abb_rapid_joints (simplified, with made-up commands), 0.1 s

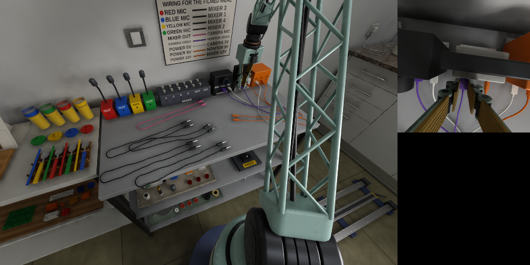R joints 29 42 86 2 49 -29, 807 -420 61, 5 0 -100, -2 -100 0, 20. Torso joints 29. Base. Head -22 47. Camera 53 181 607, 63 -25 -74, -37 -93 0
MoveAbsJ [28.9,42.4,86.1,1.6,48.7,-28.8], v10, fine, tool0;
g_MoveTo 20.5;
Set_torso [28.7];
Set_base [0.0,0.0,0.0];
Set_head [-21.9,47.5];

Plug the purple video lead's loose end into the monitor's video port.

MoveAbsJ [28.7,43.0,84.8,2.0,49.0,-28.9], v60, fine, tool0;
g_MoveTo 0.0;
Set_base [0.0,0.1,0.0];
